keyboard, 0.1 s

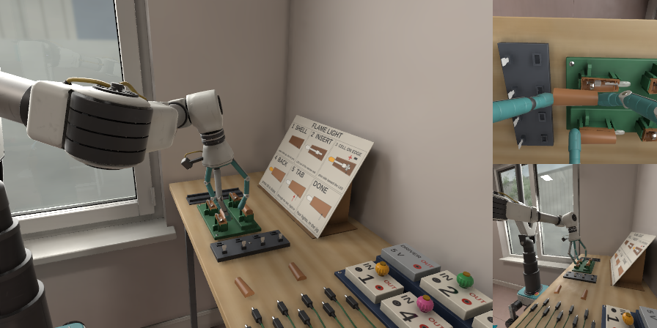R -41 414 810, 19 98 7, 13 -10 99, 53, tips 0 -35 199, 30 19 200, -24 13 198. Base. Camera 492, 0 33 95, 100 0 0

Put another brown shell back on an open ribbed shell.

> a2 f1 w5 x15
